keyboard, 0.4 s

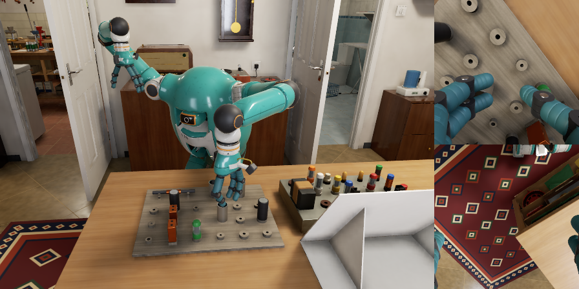R -380 295 1233, 0 100 0, 89 0 -46, 126, tips 0 -75 146, 12 74 147, -12 74 147. L 29 476 686, 1 100 1, -62 1 -78, 27, tips 0 22 145, 12 -21 147, -12 -22 147. Base. Camera 610, 0 41 91, 100 0 0

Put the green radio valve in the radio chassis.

L> a72 f19 s23 e1
